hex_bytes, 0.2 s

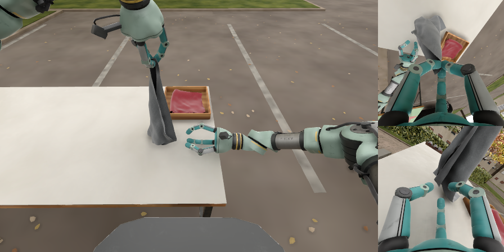R 4 493 422, -99 6 11, 11 0 99, 35, tips 0 -25 147, 22 13 147, -22 13 147. L -97 212 460, 3 94 34, -82 -17 54, 0, tips 0 8 145, 7 -3 145, -8 -3 145. Base. Head 0 45. Camera 1397, 0 71 70, 100 0 0

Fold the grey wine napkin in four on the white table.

7E48478A689182880FC0E800800800800800800800800800802803800800800800FFF800800800800800800800800800800800800800800
